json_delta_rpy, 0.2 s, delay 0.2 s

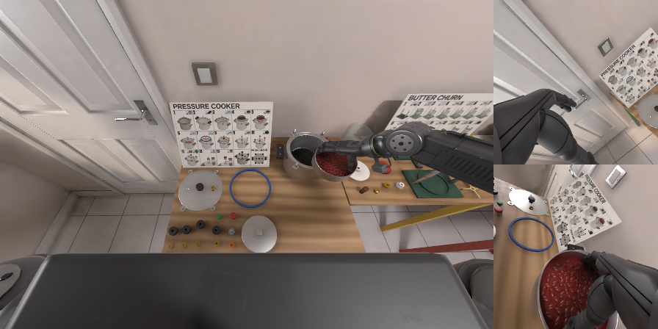R 418 -307 217, -9 -5 -100, 71 70 -9, 81, tips 2 -6 101, 18 110 89, 4 111 90, -10 111 87, -26 105 70. L 304 441 544, 0 0 -100, -100 0 0, 81, tips 13 11 103, 20 -89 104, 5 -90 105, -9 -33 56, -18 -32 50. Base. Head 0 58. Camera 121 -1 695, 53 0 -85, 0 -100 0

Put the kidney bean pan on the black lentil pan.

{"right": {"position": {"x": 32.6, "y": 11.4, "z": -12.3}, "rotation": {"roll": 0.1, "pitch": -0.2, "yaw": -1.4}}}
